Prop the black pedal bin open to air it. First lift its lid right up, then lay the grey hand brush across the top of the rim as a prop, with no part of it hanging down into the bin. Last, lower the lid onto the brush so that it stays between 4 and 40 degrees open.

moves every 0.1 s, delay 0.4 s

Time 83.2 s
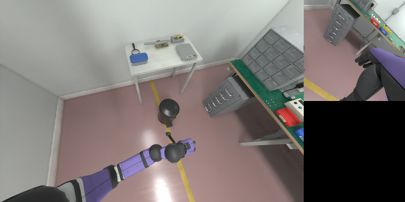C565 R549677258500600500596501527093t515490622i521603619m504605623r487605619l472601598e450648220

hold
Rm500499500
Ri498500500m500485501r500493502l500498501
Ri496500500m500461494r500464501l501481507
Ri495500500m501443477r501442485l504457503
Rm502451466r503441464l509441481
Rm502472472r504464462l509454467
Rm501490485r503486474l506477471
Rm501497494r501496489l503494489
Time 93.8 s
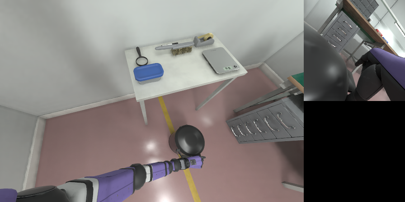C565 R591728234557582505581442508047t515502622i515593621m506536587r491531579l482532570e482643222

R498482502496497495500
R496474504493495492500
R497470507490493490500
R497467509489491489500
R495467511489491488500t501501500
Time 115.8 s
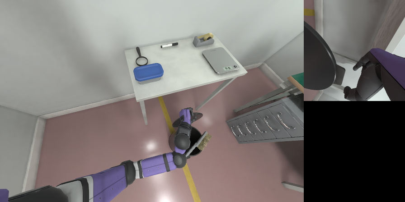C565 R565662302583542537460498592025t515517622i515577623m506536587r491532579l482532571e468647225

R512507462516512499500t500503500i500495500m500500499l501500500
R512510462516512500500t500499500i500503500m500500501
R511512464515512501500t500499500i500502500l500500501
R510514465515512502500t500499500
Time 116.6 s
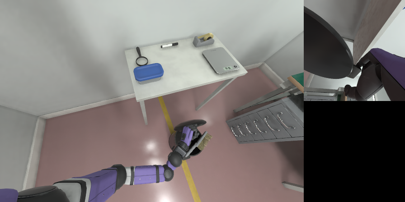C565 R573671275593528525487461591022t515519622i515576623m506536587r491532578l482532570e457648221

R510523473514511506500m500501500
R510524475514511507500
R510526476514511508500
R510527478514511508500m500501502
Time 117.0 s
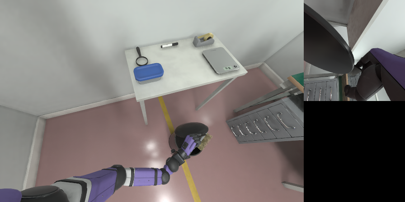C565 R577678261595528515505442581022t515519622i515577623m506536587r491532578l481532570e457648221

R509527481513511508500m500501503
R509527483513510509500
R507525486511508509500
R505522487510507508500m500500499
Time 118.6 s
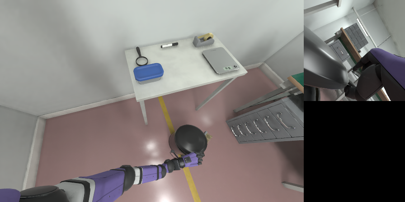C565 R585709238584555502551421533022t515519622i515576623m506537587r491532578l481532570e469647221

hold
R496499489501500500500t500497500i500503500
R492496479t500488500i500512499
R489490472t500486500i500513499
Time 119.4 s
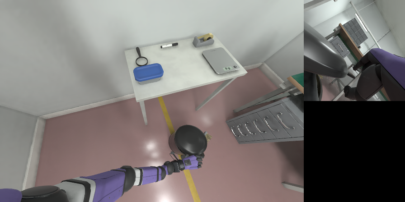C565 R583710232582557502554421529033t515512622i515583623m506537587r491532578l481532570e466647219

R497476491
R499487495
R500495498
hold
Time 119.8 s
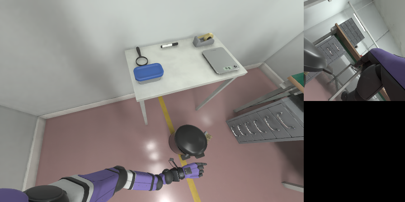C565 R580698223582557502554421529043t515505622i515589622m506537587r491532578l481532570e455648220

hold
hold
hold
hold
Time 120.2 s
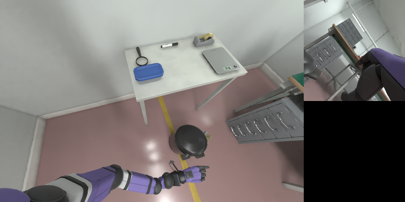C565 R579694221582557502554421529044t515505622i515590622m506537587r491532578l481532570e453648221

hold
hold
hold
hold
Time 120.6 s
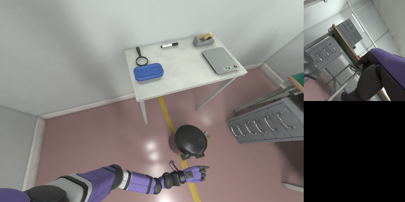C565 R579694221582557502554421529044t515505622i515590622m506537587r491532578l481532570e453648221

hold
hold
hold
hold
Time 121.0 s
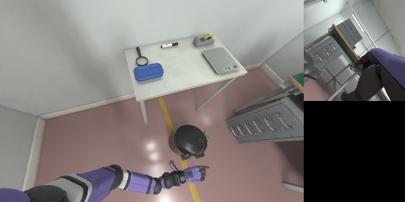C565 R579694221582557502554421529044t515505622i515590622m506537587r491532578l481532570e453648221

done
